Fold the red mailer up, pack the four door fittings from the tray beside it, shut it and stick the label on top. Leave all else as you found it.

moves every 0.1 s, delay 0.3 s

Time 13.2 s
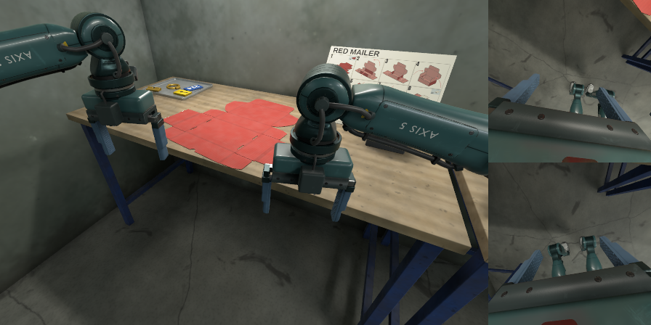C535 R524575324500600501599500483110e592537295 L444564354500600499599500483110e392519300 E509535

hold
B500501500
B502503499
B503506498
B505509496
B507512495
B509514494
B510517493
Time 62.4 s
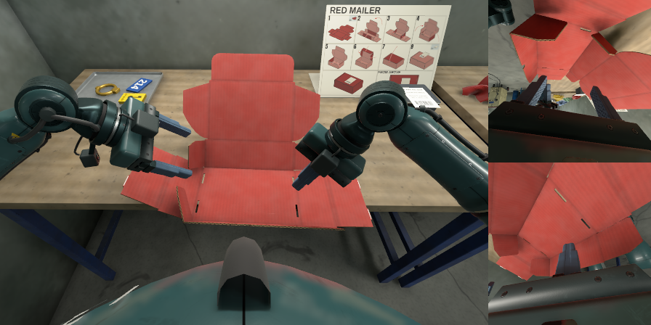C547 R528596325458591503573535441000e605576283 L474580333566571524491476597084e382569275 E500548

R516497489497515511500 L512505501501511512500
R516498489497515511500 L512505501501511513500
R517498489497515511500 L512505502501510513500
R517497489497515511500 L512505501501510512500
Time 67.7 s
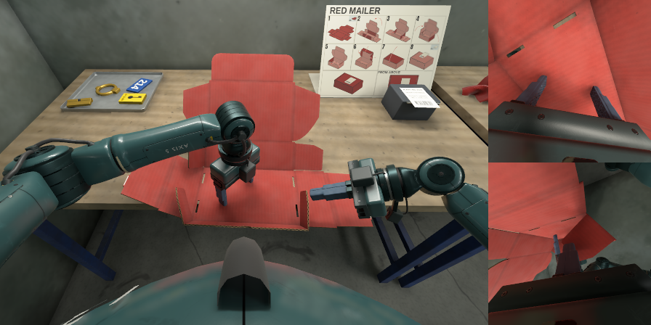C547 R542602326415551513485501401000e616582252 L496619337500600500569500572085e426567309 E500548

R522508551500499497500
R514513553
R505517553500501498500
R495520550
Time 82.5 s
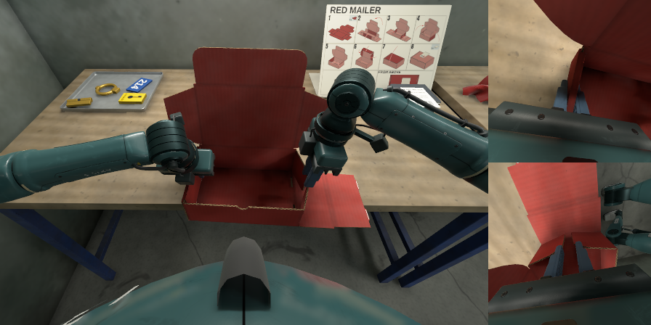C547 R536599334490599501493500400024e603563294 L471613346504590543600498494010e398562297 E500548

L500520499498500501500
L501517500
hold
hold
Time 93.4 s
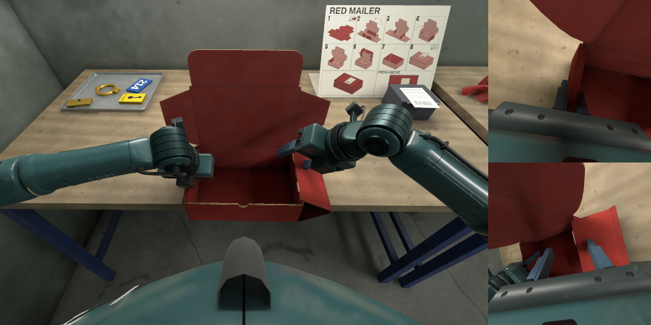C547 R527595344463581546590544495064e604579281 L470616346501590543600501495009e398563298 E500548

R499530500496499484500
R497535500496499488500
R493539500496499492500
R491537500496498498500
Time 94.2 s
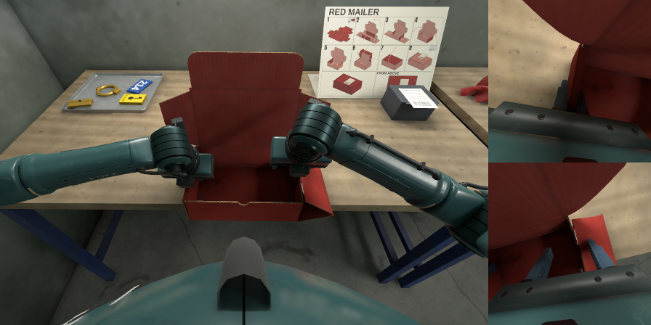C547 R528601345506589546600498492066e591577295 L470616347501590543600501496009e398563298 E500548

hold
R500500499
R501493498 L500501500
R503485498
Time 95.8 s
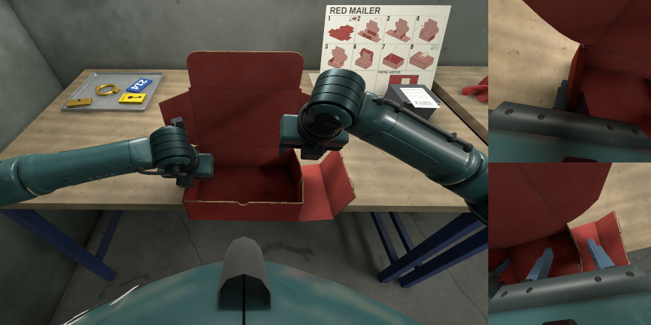C547 R530588344502589546600502492066e595567297 L470616346502590543600500496009e398563297 E500548

R521497501503501519500
R520497501503501519500
R520497501502501519500
R520496501502501519500
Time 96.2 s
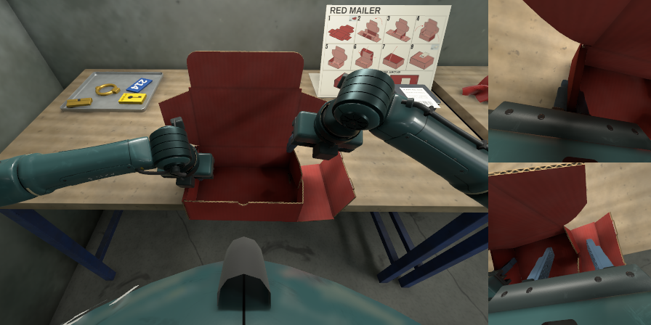C547 R536587344487587548598520491063e606569288 L470616347502590543600500496009e398563297 E500548

R520496501503500518500
R520496501503500518500
R520496502503501519500
R520495502502501519500
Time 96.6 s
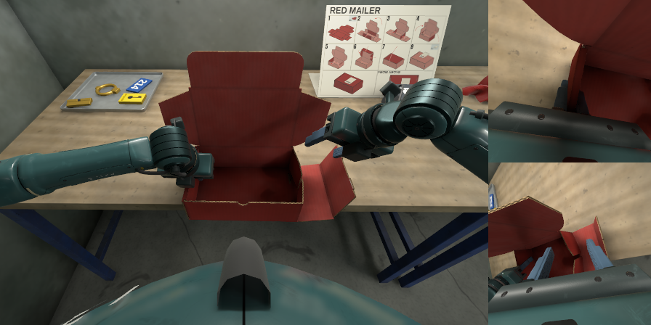C547 R544585344464578551588546492063e619567270 L470616346502590543600500496009e398563297 E500548

R520495502502501519500
R521494502503501519500
R521494501503501519500
R521494501503501518500
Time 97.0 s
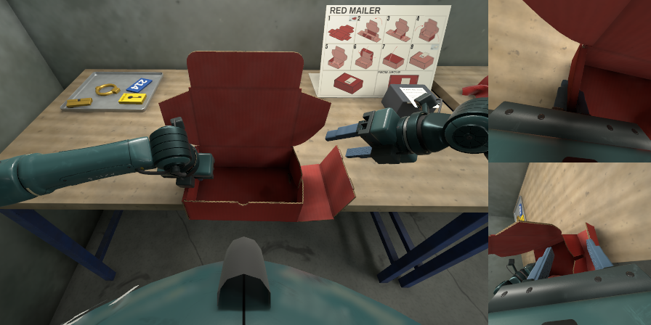C547 R553583345445563554572569493063e628560255 L470616347502590543600500496009e398563297 E500548

R521495501503501518500
R521497500502500519500
R519500495502500519500
R516505487502500519500
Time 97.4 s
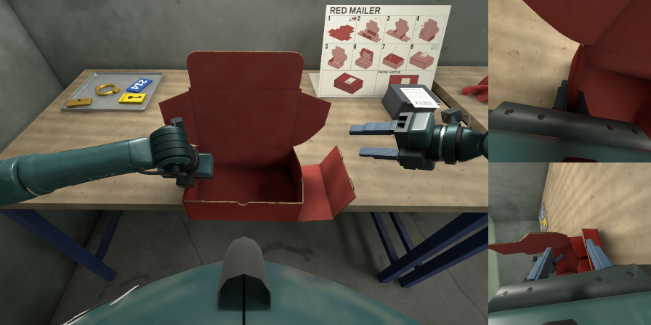C547 R562581345431543558551586496063e631554244 L470616347502590543600500496009e398563297 E500548

R508516475502500516500
R501526465501499513500
R494532460500498510500
R491535462500498508500e478524465
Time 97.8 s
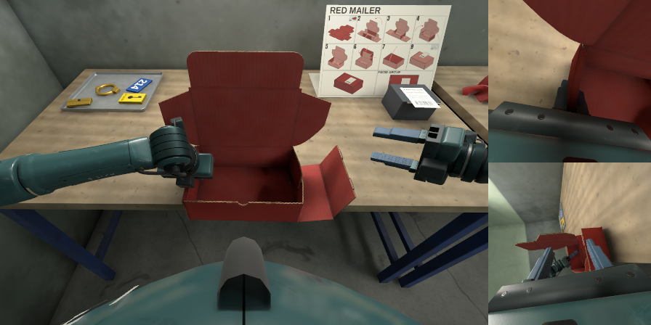C547 R569584339422522559526596499063e626568233 L470616346502590543600500496009e398563297 E500548

R489541471500498505500
R487544482
R480535491499499501500
R474520497
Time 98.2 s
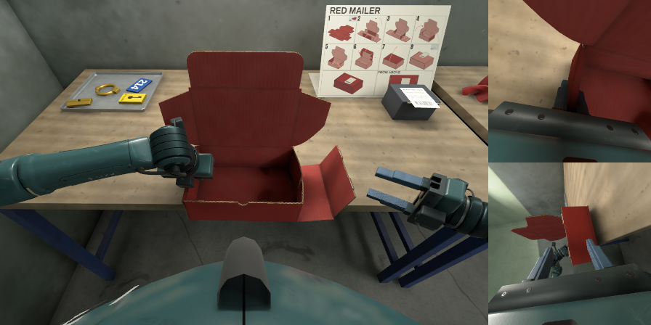C547 R566599324419512557514599500063e617580219 L470616347502590543600500496009e398563297 E500548

R471509500
R470502501
R471499500500500499500e500502505
R473497500500500498500e504499508
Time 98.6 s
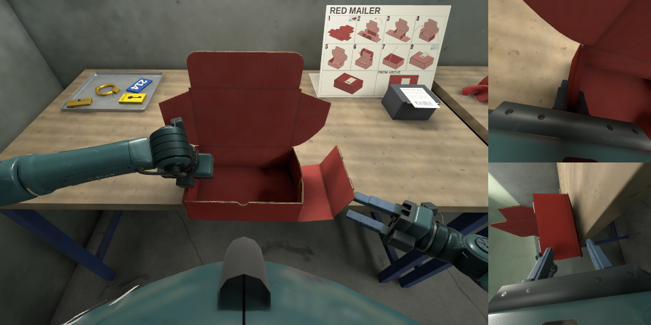C547 R556609322418511556513599500063e611586218 L470616346502590543600500496009e398563297 E500548

R480493501499498493500
R486488502498496488500
R489486504498494484500
R489487506498493483500
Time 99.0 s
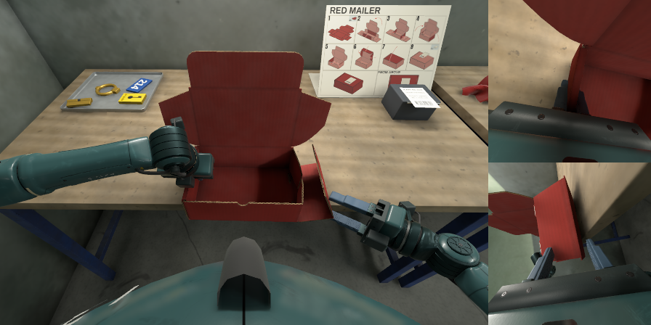C547 R545608322418515556518598499063e613585221 L470616347502590543600500495009e398563297 E500548

R488489510498494483500e522463545
R489490513498495484500e510478539
R493494510498497490500
hold
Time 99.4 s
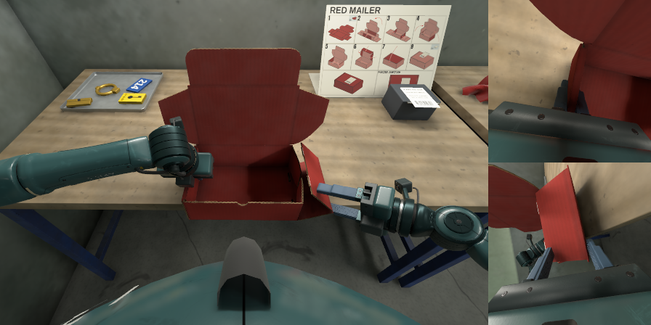C547 R540603325420537547542591499064e626568238 L469616347502590543600500497009e398563297 E500548

R499500501500500500500
hold
hold
R497499506500499498500
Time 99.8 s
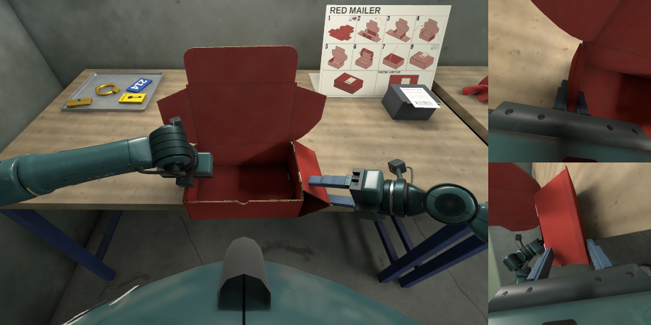C547 R539601327423546545550586498063e627566244 L469616347501590543600500498009e398563297 E500548

R495499512500499494500
R494499515501499492500
R494500515500498492500
R493500515500498492500
R492499515500499491500
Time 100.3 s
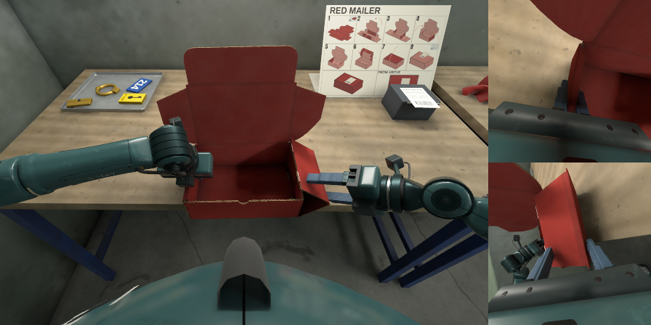C547 R538601330426550544555583499063e625568248 L469616347501590543600500498009e398563297 E500548

R491498514500500490500
R491498514500500490500
R491499515501500490500
R491500514501500491500
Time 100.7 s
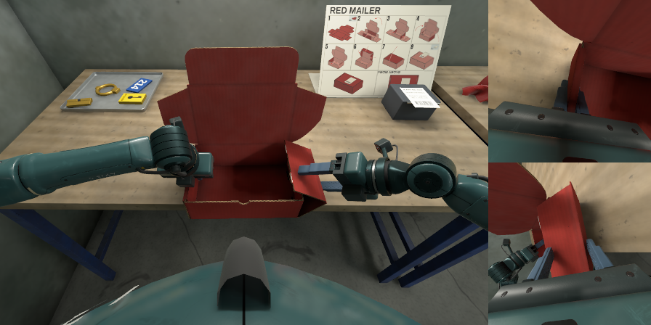C547 R535600336432560542566575500063e621573257 L469616347500590543600501498009e398563298 E500548

R494499509500500494500
hold
hold
R499501500
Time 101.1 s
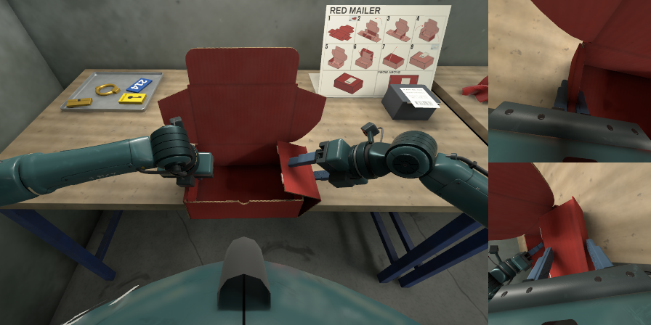C547 R532600342441569543576565500063e616576266 L469616347500590543600501498009e398563298 E500548

R498501501500500499500
R492502508500500492500
R486502515500500485500
R485500516501500482500
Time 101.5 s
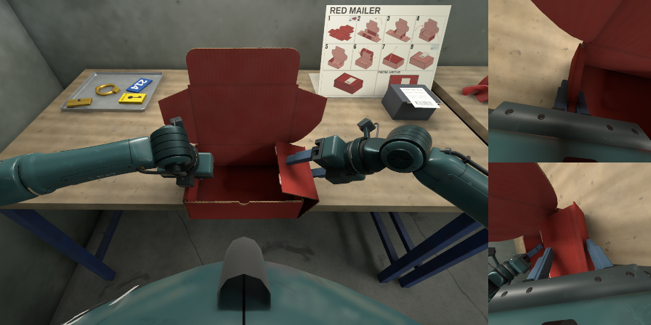C547 R532600342442570542577564500063e616576267 L469616347500590543600501497009e398563298 E500548

R487500512501500481500
R491502507500500481500
R495506503500500481500
R500510501500500481500
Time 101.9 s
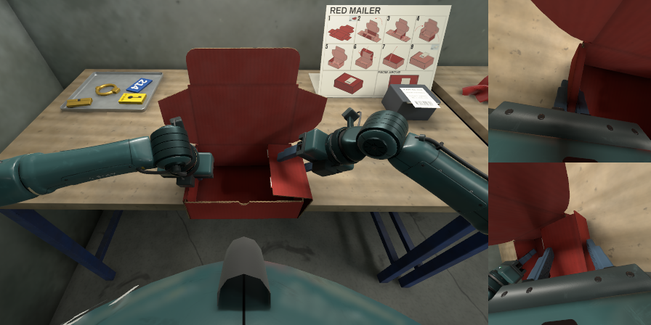C547 R527600347458580543589546500063e605577281 L469616347500590543600501498009e398563298 E500548

R501513501500500481500
R499518500500500484500
R496522500500500488500
R497516499
